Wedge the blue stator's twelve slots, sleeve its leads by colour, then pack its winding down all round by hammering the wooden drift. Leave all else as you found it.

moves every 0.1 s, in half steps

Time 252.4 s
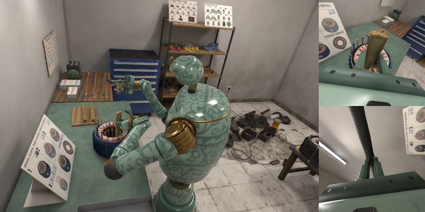C530 R441629526413483453494597475014e535692549 L455677503430541558563500577032e469670405

R500734460575500486500e606534491
R501554492514500497500e526510495
R501318530439498508500e416474504
R501310532439498510500e410468505
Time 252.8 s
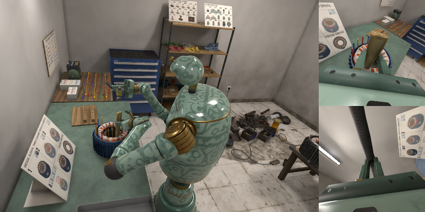C530 R441628527413481454494596473014e539694548 L455677503430542558563500577032e470670405

R503444508482498502500e474490501
R500636478543502492500e566524499
R500732462573502487500e606534493
R501552492514498497500e526508495
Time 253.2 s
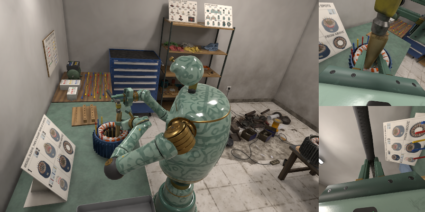C530 R441653523412499452499600500017e546696548 L455677503429541558563501577032e470670405

R501318530441498508500e414472503
R499310532441498510500e408470505
R503446508482498502500e474490501
R502634478541500492500e566524499
